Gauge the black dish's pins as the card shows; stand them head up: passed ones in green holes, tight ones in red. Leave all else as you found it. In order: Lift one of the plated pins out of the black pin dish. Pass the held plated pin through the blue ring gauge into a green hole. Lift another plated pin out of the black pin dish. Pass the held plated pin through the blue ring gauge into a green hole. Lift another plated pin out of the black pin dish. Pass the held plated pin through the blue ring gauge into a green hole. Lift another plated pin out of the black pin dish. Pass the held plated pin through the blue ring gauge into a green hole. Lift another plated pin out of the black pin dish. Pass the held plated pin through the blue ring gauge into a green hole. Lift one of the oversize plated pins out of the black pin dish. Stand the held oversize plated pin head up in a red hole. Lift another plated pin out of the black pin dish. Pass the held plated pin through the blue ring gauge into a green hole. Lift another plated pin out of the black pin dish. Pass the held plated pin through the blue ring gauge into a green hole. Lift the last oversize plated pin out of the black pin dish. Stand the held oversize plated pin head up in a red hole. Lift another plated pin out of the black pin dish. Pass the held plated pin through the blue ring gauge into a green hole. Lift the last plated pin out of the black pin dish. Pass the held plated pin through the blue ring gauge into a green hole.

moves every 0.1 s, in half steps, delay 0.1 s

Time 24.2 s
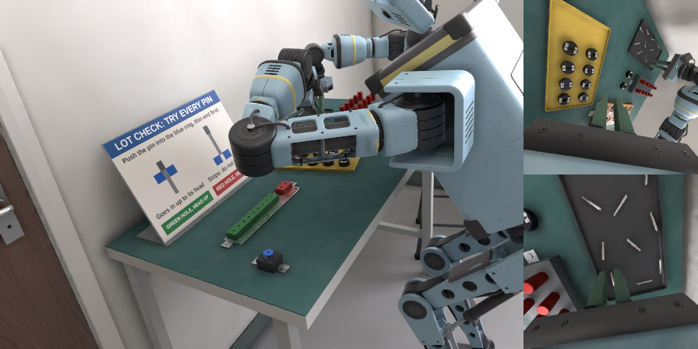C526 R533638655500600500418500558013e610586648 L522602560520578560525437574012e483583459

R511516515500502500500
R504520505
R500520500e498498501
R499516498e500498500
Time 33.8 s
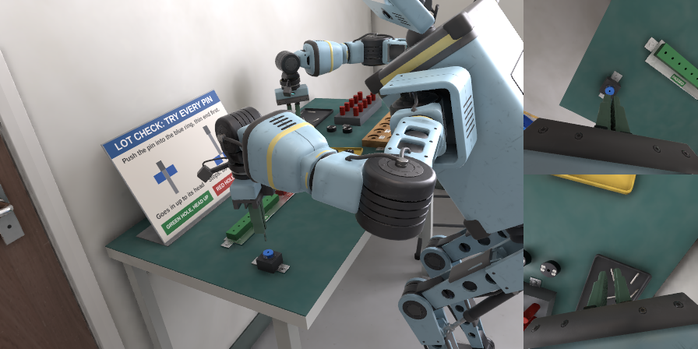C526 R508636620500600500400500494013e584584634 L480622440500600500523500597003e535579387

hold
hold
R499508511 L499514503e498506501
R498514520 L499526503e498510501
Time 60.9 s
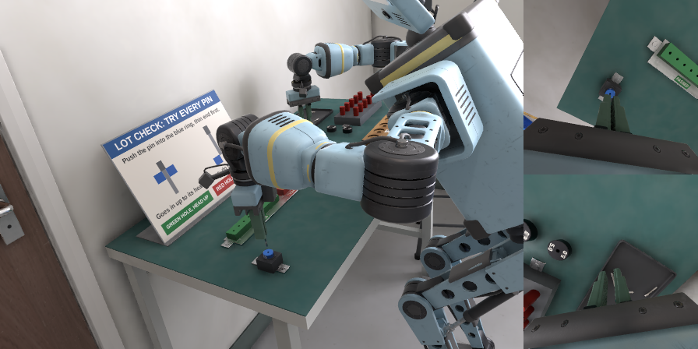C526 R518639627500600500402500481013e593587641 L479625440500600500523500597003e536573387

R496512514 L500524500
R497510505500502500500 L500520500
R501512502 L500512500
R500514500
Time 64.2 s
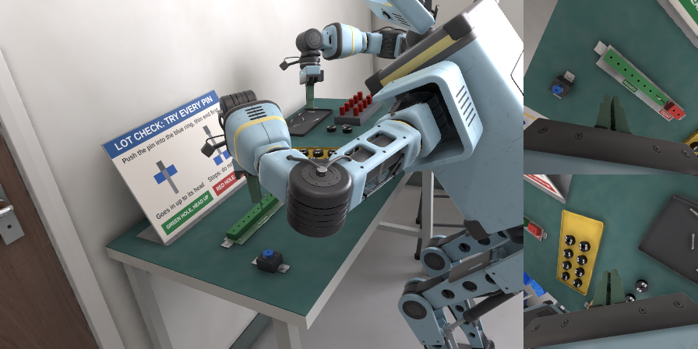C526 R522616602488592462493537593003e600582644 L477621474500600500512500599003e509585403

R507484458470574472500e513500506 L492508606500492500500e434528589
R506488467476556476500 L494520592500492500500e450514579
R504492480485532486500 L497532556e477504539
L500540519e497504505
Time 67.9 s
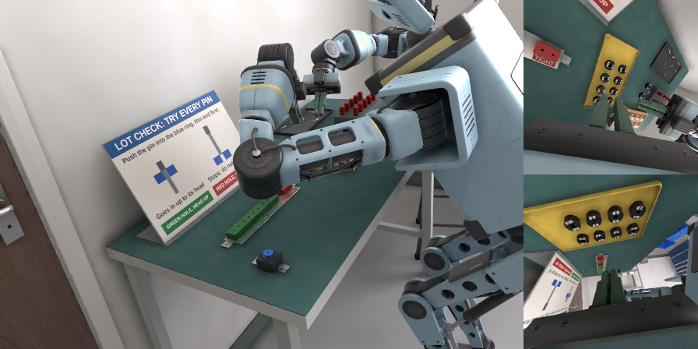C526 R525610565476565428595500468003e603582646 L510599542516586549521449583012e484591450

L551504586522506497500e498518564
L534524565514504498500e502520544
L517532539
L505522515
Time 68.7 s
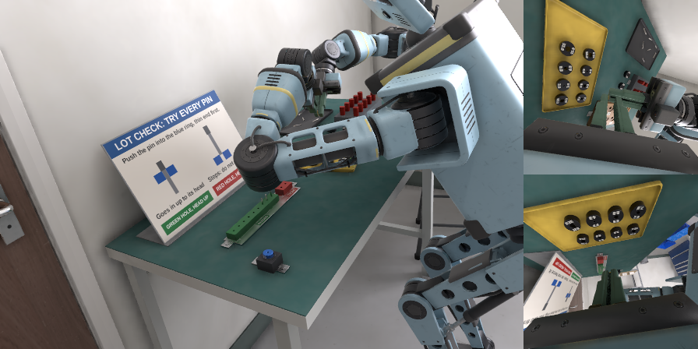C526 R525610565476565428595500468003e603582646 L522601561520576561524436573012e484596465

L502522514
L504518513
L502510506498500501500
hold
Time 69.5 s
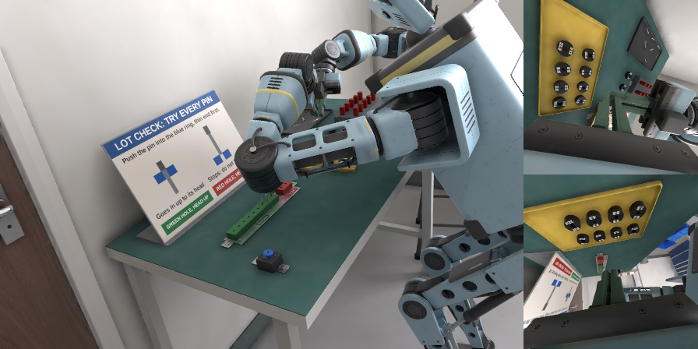C526 R525610565476565428595500468003e603582646 L522605564520577561524436573004e484597467

hold
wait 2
R500500500500500500510
hold
hold
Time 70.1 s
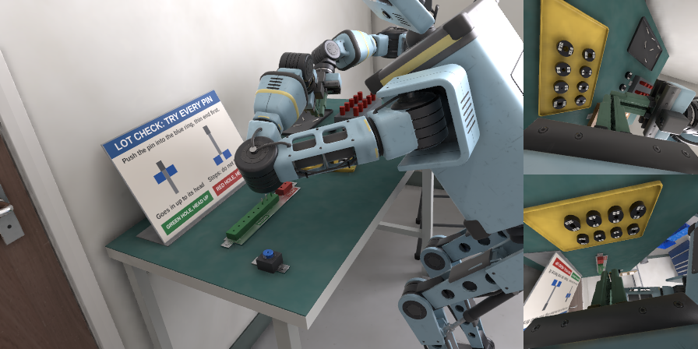C526 R525610565476565428595500468012e603582646 L522605564520577561524436573003e484598467

hold
R501494516501502497500 L496490487
R505484542504506492500 L488472464498500501500
R501488573510514480500 L477470434494500502500
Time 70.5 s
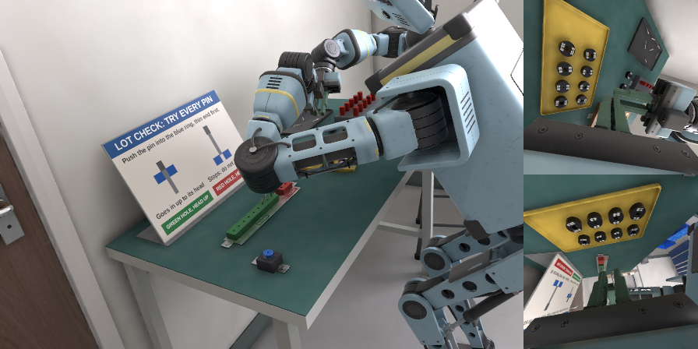C526 R525609568476565428594499467013e603582646 L522603562520577560524436573003e484597466

R492506597519526467500 L470488407488500502500
R484524612526536458500e499454496 L463506392482498504500
R483530615530542457500 L462512388480498504500e515482398
R483530615531546459500 L461514386480498504500e524486398
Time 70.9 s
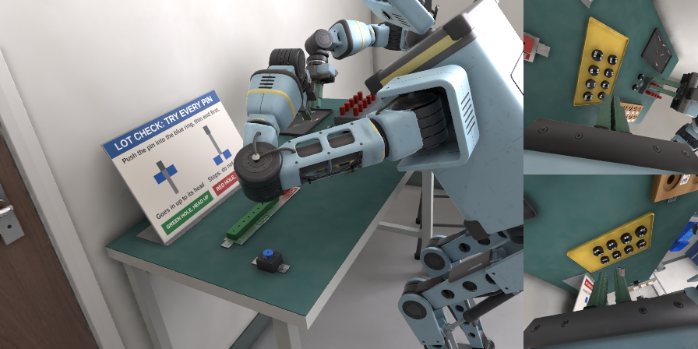C526 R523611589481580443583482447013e606575647 L515601542517583553525444579003e485594451

R481530616532548462500 L462514384480498504500e532486397
R481532617533550466500 L463518386480498504500
R481528617534550470500 L461516386480498504500
R485526608534546474500 L464514396482498504500
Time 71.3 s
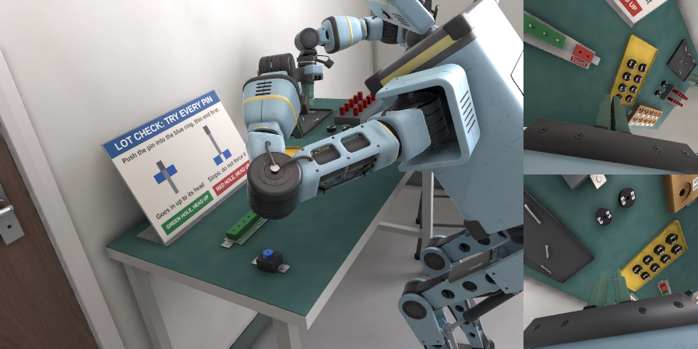C526 R520618614490594469553479418013e602568644 L506604517514590542525456586003e491591428

R486524593530542482500 L471510411484498503500
R486524580527536487500e472478480 L475510422487500504500
R487538569524532488500e471458469 L472510419485500505500
R488562554520526491500e462454462 L467512405482498504500
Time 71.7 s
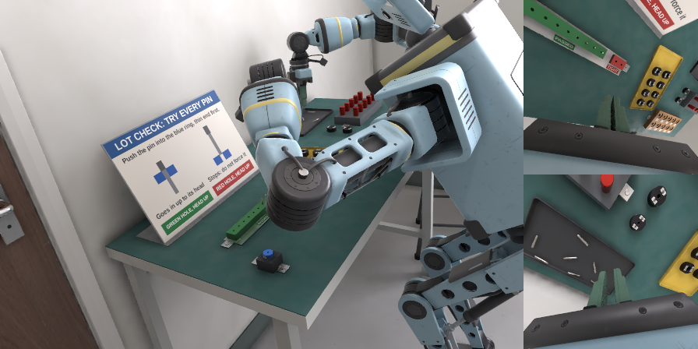C526 R517623634497600491524492403013e596564640 L500607498510594532526467591003e501587412

R494572540515518495500e464472467 L464512396482496504500
R499566521e478498484 L462512388483498506500
R500546506e491510497 L462512388483498506500
R500522500 L462512388481498506500
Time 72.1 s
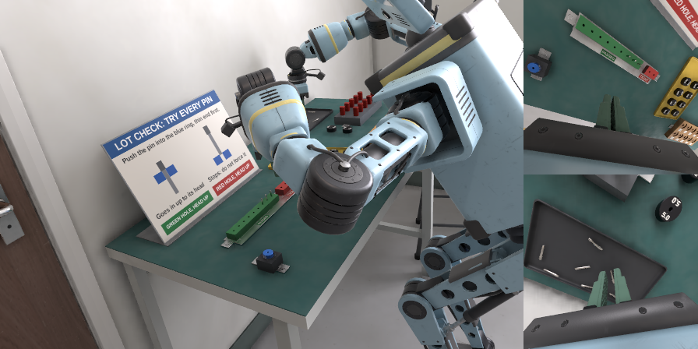C526 R516637640500600500513500401013e589559634 L492609475507598520525479595003e515581398

L464514388481498506500
L462512388481498506500e558476471
L464522396483498506500e550484478
R500500500 L469542411485498505500
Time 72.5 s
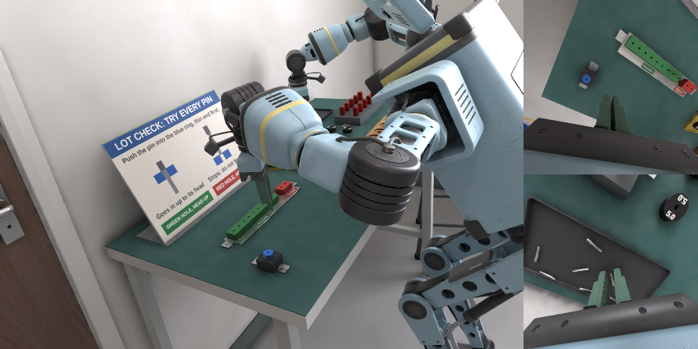C526 R516639640500600500513500401013e589560634 L483612450502600506524493597003e529574389

L478554438489498504500
L491554471
L498540494
L501520502
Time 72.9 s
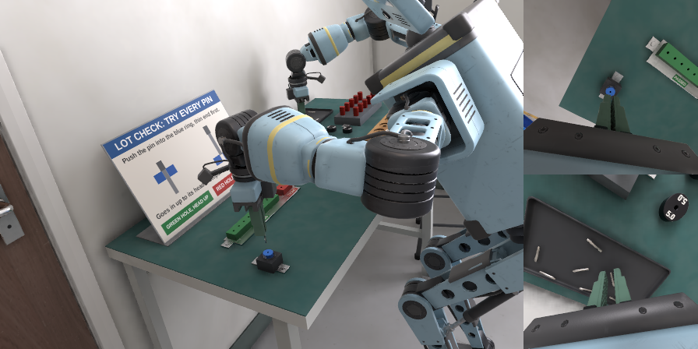C526 R516639640500600500513500401013e589560634 L480623439500600500523500597003e536572387

hold
hold
R489508499500504500500 L498510501
R479514499502506499500e475506483 L498522501
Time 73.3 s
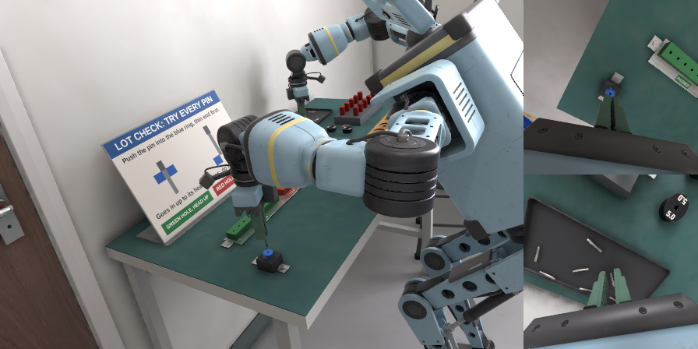C526 R516639640500600500513500401013e589560634 L480625439500600500523500597003e536571387

R482518497e476506485 L498524501
R494518500e487506494 L500520500
R501518502
R501514502 L500504500
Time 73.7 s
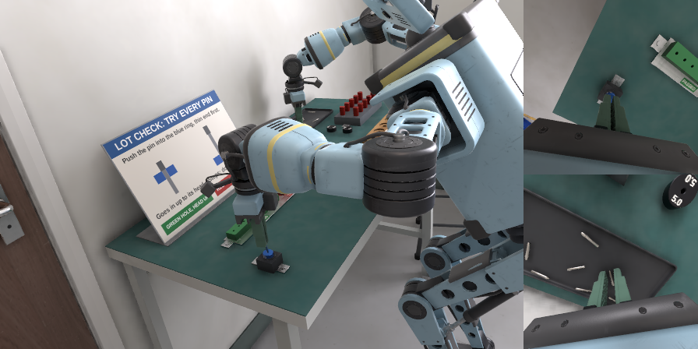C526 R513643640501600500511500401013e585561631 L479630439500600500523500597003e536571387

R500508500
hold
hold
R500502500 L500514500
R500500500500500500487 L500526500
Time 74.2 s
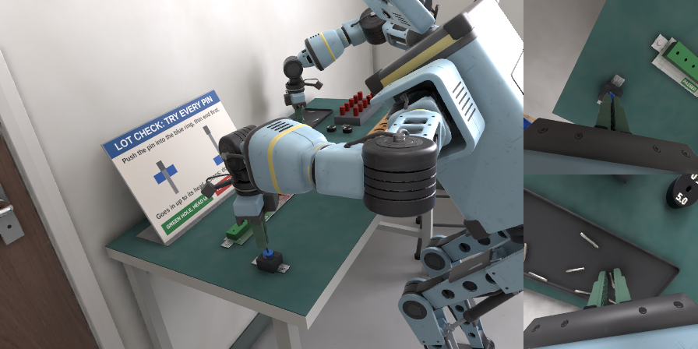C526 R513644640500600501511501401013e585562632 L479630439500600500523500597003e536571387

L500526500
R500500500 L501516502
L501508502
L500502500
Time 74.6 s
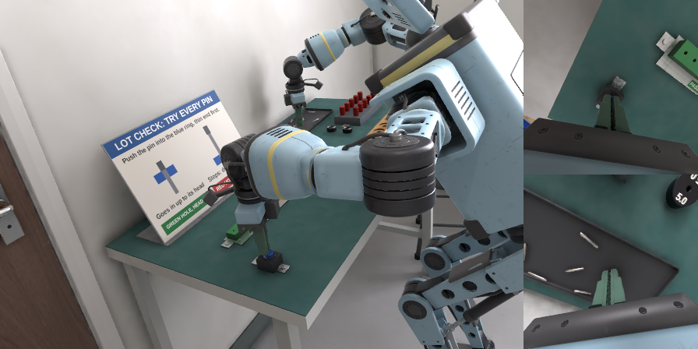C526 R513644640500600500511500401003e585562632 L479634439500600500523500597003e536571387

hold
hold
R499470498 L500490500
R503438495498498501500 L500476500
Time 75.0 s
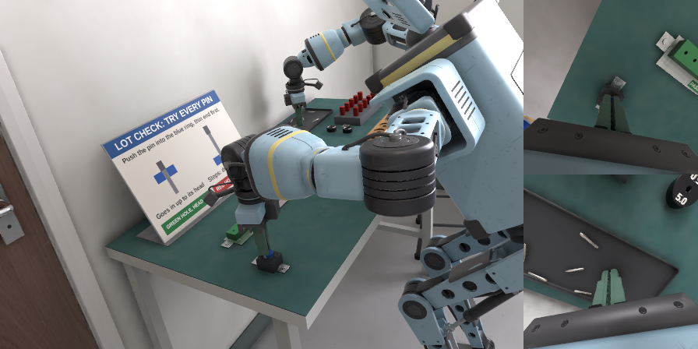C526 R513644640500600501511501401003e585562632 L479634440500600500523500597003e536571387

R505414477492490502500 L500464500
R511408456485478505500e533456504 L500460500e501506497
R516422426475464512500e545464515 L500456500
R520446399468452517500e550486526 L499456504
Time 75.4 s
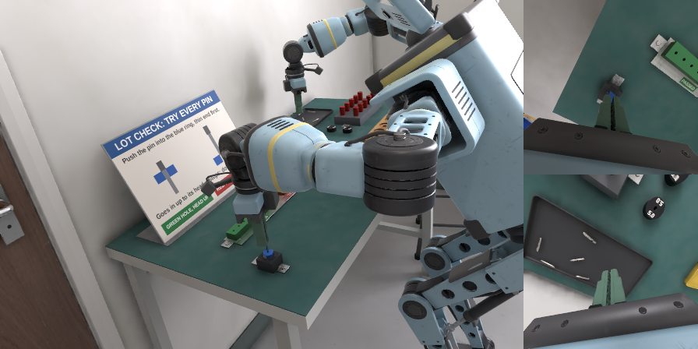C526 R514628635498600495519495402003e590554632 L479628440500600500523500597003e536571387

R522468405470454518500e540502527 L496472533500496500500
R515478424474464517500 L491490564500494500500
R509490455484480509500 L487498588500492500500
L486498599500490500500
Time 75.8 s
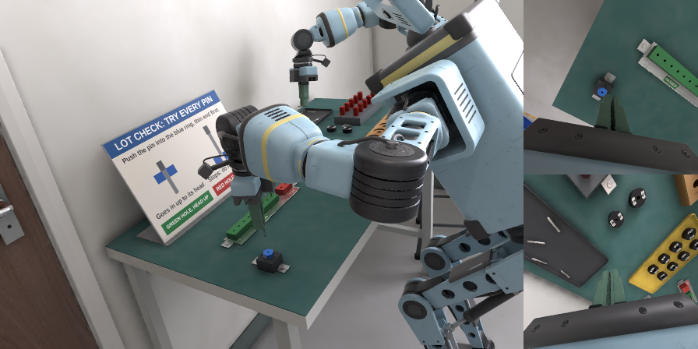C526 R518618616490596472550481415003e599553637 L479621446500600500521500598003e530574389

L486498606500490500500
L486498607500490500500
L486498607501490502500
L485500604501490502500e423540586
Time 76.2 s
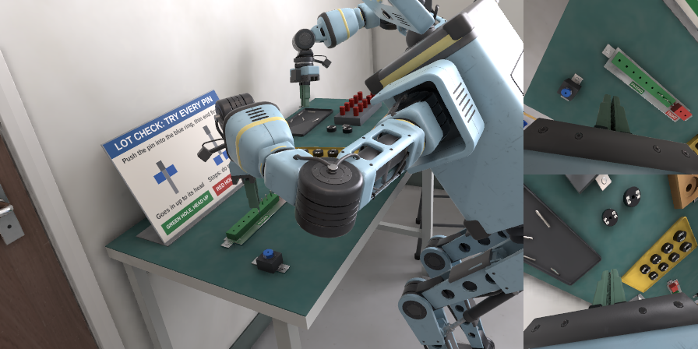C526 R518618614490595470552479417003e599553638 L476621469500600500513500599003e510585402

L487510597500490500500
L489522583500492500500e452524572
L495534548e479506534
L499536515
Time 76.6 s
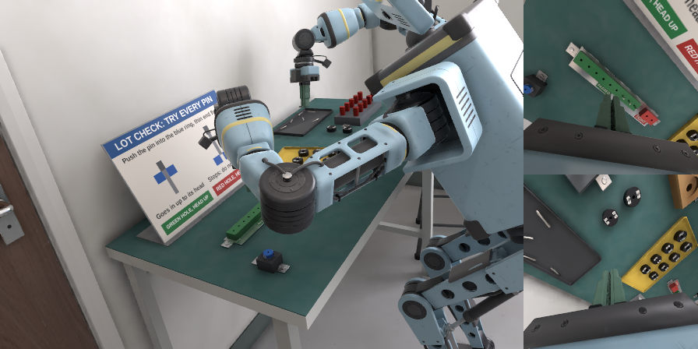C526 R518618614490595470552479417003e600553638 L473623489500600500506500600003e496593420

L500524500
hold
L500502500
hold
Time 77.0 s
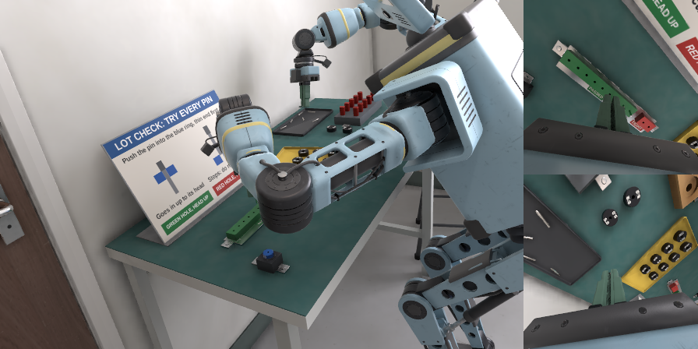C526 R518618614490595470552479417003e599553638 L473628492500600500506500600003e496593420

hold
L499512498
L500522500
L502524499
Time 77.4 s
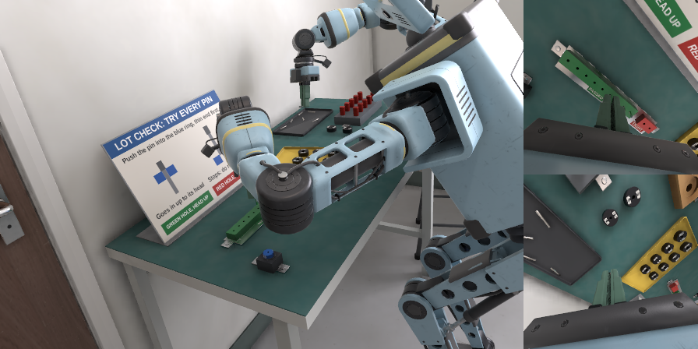C526 R518618614490595470552479417003e599553638 L473630491500600500506500600003e496593420

L502518499
L500510500
L498502501500498500500
hold
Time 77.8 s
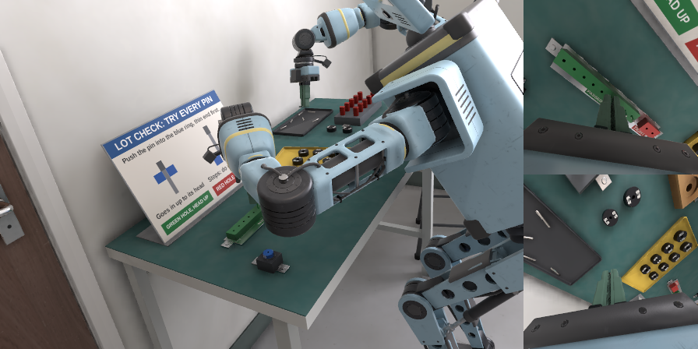C526 R518618614490595470552479417003e599553638 L473633491500600500506500600003e496594419

L500500500
L500502500
L500510500
L500516500500500500510
L500512500500500500509
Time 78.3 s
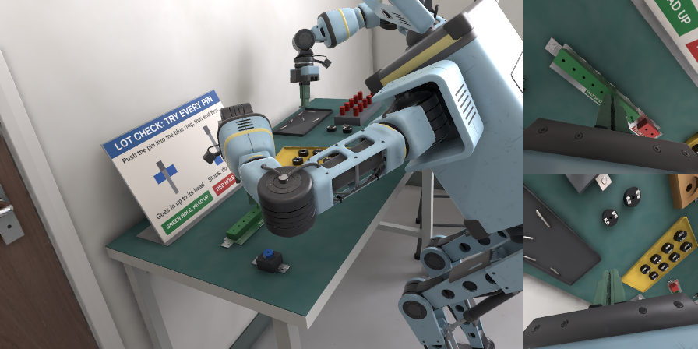C526 R518618614490595470552479417003e599553638 L473634491500600500505500600003e497595419

hold
hold
R501498496498498501500 L500496500
R506490467490484509500 L500480500
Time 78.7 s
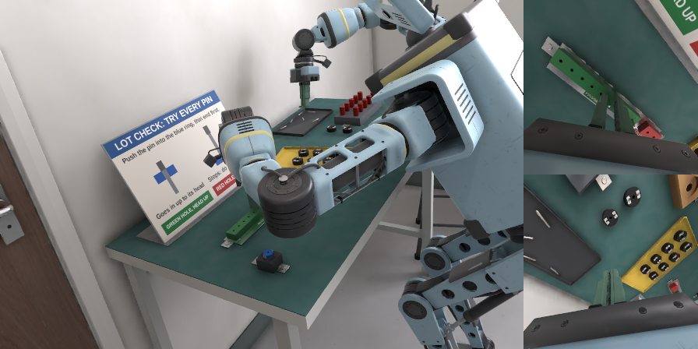C526 R518618614490595470552479417003e599553638 L473635492500600500505500600013e497595419

R514480434481470519500 L503456501
R521472409473460528500 L510432511504502499500
R522468394469456535500e531526524 L519418527508504498500
R524464387469454541500e528530522 L539428557515508495500
